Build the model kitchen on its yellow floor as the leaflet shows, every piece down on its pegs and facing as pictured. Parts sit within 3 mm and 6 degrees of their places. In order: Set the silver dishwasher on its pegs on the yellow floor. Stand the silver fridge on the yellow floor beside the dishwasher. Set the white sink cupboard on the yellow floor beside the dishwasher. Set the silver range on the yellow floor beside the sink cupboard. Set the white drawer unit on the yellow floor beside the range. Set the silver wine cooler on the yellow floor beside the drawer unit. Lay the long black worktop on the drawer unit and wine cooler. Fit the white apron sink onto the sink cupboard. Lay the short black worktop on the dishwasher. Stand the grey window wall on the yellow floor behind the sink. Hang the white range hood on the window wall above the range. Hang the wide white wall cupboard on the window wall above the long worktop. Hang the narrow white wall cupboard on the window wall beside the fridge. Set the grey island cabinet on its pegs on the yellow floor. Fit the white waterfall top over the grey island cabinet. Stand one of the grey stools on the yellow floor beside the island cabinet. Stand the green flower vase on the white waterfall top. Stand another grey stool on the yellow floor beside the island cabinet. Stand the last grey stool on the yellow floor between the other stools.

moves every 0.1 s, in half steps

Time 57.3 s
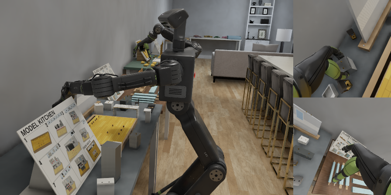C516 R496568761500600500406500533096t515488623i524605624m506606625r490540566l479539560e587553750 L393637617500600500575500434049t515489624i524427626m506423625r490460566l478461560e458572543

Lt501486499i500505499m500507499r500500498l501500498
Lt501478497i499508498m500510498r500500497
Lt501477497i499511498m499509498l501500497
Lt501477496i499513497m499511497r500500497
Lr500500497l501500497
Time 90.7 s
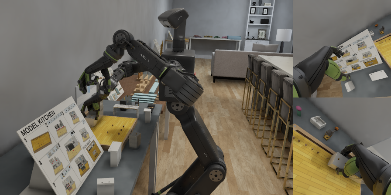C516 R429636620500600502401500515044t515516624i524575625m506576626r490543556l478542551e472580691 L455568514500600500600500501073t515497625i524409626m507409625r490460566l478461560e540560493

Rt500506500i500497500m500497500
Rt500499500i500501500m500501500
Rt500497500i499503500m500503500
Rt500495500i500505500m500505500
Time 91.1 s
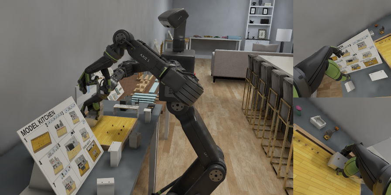C516 R429636620500600502401500515050t515513624i524578625m506578626r490543556l478542551e472580691 L455568514500600500600500501073t515497625i524409626m507409625r490460566l478461560e540560493

R502498501t499491500i500510500m500510500r500500503l500498504
Rt500494500i500507500m500508500r500499504l500499503
Rt500497500r500498507l501498506
Rm500501500r500499504l500499503
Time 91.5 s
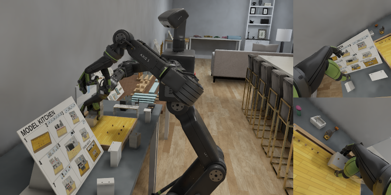C516 R429636620500600502401500515064t515507624i524586625m506586626r490541561l478540555e472580691 L455568514500600500600500501073t515497625i524409626m507409625r490460566l478461560e540560493

Rt500501500r500500504l500500503
Rr500500502l500500502
Rr500500502
Rr500500502
Rt500499500i500501500r500500502l501500501
R502494501
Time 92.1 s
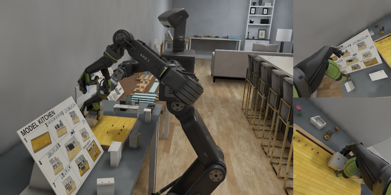C516 R429636620500600502401500515064t515507624i524586625m506586626r490541566l479540558e472580691 L455568514500600500600500501073t515497625i524409626m507409625r490460566l478461560e540560493

R503486502r500499501
R503470502l500499501
R503456502
R502438504500496500500
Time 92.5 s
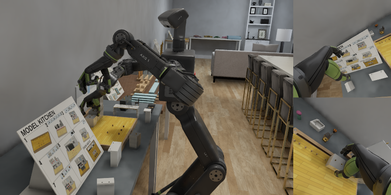C516 R429629620500600502401500514064t515507624i524587625m506586626r490540566l479539560e472578691 L455568514500600500600500501073t515497625i524409626m507409625r490460566l478461560e540560493

R502424511500490500500e495456518
R503418524500478500500e500452539
R506418533500464500500e508456559
R505420545500452500500e517456577
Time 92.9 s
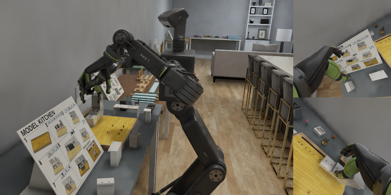C516 R429612625500600502400500493065t515507624i524587625m506586626r490540566l479539560e472568700 L455568514500600500600500501073t515497625i524409626m507409625r490460566l478461560e540560493

R507426553500444500500
R507428556500440500500
R506428558500438500500
R506428558500438500500
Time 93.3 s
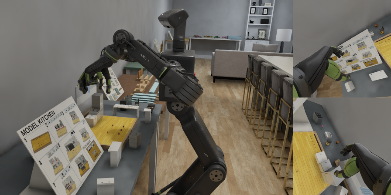C516 R430596637499600502413500450065t515507624i524587625m506586626r490540566l479539560e479561719 L455568515500600500600500501073t515497625i524409626m507409625r490460566l478461560e539560493

R504428557500438500500
R504428557500438500500
R506430558500438500500
R506438551500444500500
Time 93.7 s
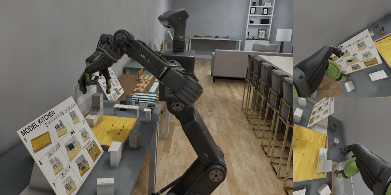C516 R431581649499600500445500416065t515507624i524587625m506586626r490540566l479539560e485558728 L455568514500600500600500501073t515497625i524409626m507409625r490460566l478461560e539560493

R506446543500452500500
R505462531502466501500
R503476519502478501500
R503488509
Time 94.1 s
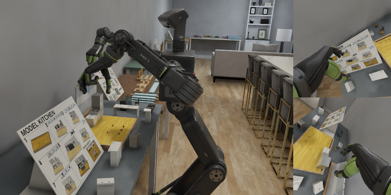C516 R431574655498600500466499406065t515507624i524587625m506586626r490540566l479539560e485556728 L455568514500600500600500501073t515497625i524409626m507409625r490460566l478461560e539560493

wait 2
R503500502500500500500
hold
B503505506
B507513516
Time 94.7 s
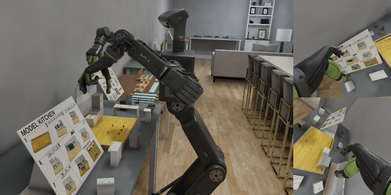C516 R431574655499600500466500406065t515507624i524587625m506586626r490540566l479539560e484556727 L455568514500600500600500501073t515497625i524409626m507409625r490460566l478461560e540560493

B512523527
B516532537
B520540547
B523547555
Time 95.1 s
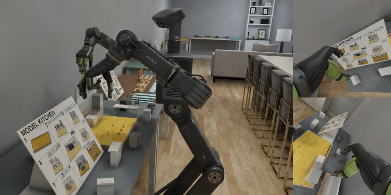C516 R420574629499600500477499403065t515507624i524587625m506586626r490540566l479539560e465556707 L460568492500600499599500512073t515497625i524409626m507409625r490460566l479461560e546560480

B524552560
B526555565
B527557567
B526557567
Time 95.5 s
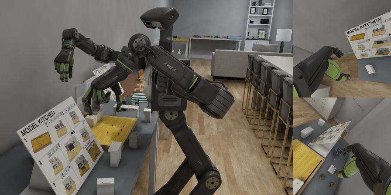C516 R407574581499600500496500400065t515507624i524587625m506586626r490540566l479539560e436556667 L473568454500600500595500531073t515497625i524409626m507409625r490460566l479461560e560560460

B526556566
B525553562
B523549558
B520542550
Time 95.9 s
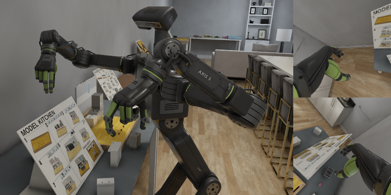C516 R404574537499600500513500401065t515507624i524587625m506586626r490540566l479539560e416556623 L491568424500600500588500547073t515497625i524409626m507409625r490460566l479461560e578560443

B517535542
B514527532
B509517521
B504508510
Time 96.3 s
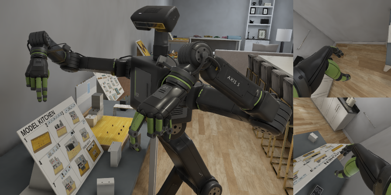C516 R407574506499600500526500403065t515507624i524587625m506586626r490540566l479539560e409556598 L507568404500600500582500558073t515497625i524409626m507409625r490460566l479461560e588560436

hold
hold
hold
hold
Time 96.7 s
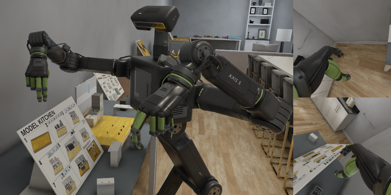C516 R407574507499600499526499403065t515507624i524587625m506586626r490540566l479539560e409556597 L507567405500600500581500558073t515497625i524409626m507409625r490460566l479461560e588560435

hold
hold
hold
hold
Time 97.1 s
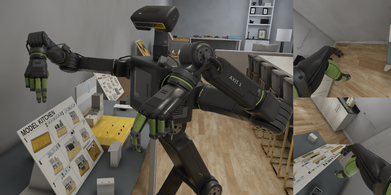C516 R407574505499600500526500403065t515507624i524587625m506586626r490540566l479539560e409556597 L507568404500600500581500558073t515497625i524409626m507409625r490460566l479461560e588560435

hold
hold
hold
hold
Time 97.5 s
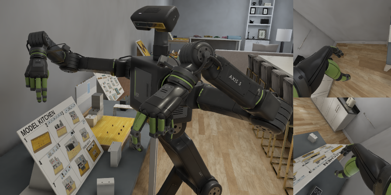C516 R407574506499600499526500403065t515507624i524587625m506586626r490540566l479539560e409556597 L507568404500600500581500558073t515497625i524409626m507409625r490460566l479461560e588560435

hold
hold
hold
R498494503500498500500
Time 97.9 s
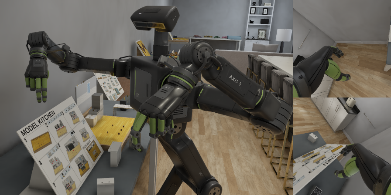C516 R407574506499600499526500403065t515507624i524587625m506586626r490540566l479539560e409556597 L507568404500600500581500558073t515497625i524409626m507409625r490460566l479461560e588560435

R492492504500494500500
R481502506500482500500
R466520510500470500500
R446546514500456500500
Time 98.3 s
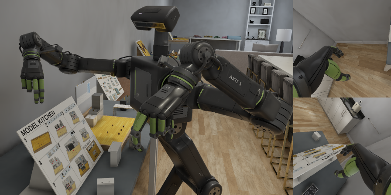C516 R401576507499600499542500409065t515507624i524587625m506586626r490540566l479539560e409558594 L507568404500600500581500558073t515497625i524409626m507409625r490460566l479461560e588560435

R433568516502444501500
R432582521502438501500
R442588528502434501500
R459588542500434503500
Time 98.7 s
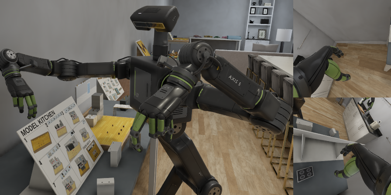C516 R387595512500600500579499439065t515507624i524587625m506586626r490540566l479539560e410563582 L507568404500600500581500558073t515497625i524409626m507409625r490460566l479461560e588560435

R476588559500434503500
R495588574500434503500
R509588582502436501500e498532520
R511584578502442501500e497522532
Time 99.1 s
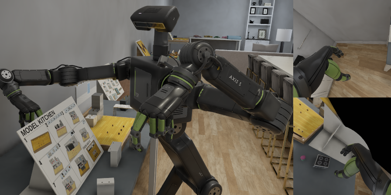C516 R386615527500600500599500483065t515507624i524587625m506586626r490540566l479539560e411570582 L507568404500600500581500558073t515497625i524409626m507409625r490460566l479461560e588560435

R510578566502450501500e499516529
R508564547500464500500e499510519
R507546529500478500500e500510510
R504528515e499506502
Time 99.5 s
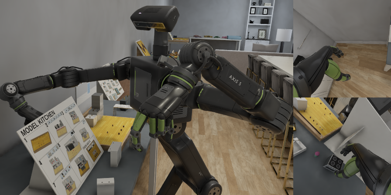C516 R388628536500600500600500507065t515507624i524587625m506586626r490540566l479539560e410573587 L507568404500600500581500558073t515497625i524409626m507409625r490460566l479461560e588560435

R501512506500498500500e503508500
R500502503e499502494
Re501502498
hold
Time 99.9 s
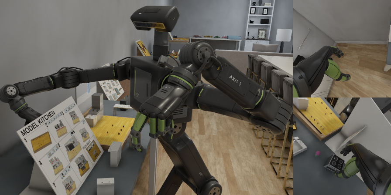C516 R388629536500600500600500507065t515507624i524587625m506586626r490540566l479539560e410574587 L507568404500600500581500558073t515497625i524409626m507409625r490460566l479461560e588560435

hold
R500504503t500505500i500495500m500495500
R502514504
R503526502501500498500m500495500
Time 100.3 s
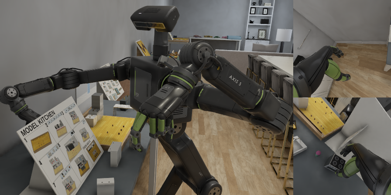C516 R388630536500600500600500507058t515510625i524583626m506583626r490540566l479539560e411575587 L507568404500600500581500558073t515497625i524409626m507409625r490460566l479461560e588560435

R503530502t500504500i500495500m500494500
R503526502t500504500i500495500m500494500
R502518504502502501500t500504500i500495500m500494499
R500508503t500504500i500495500m500494499
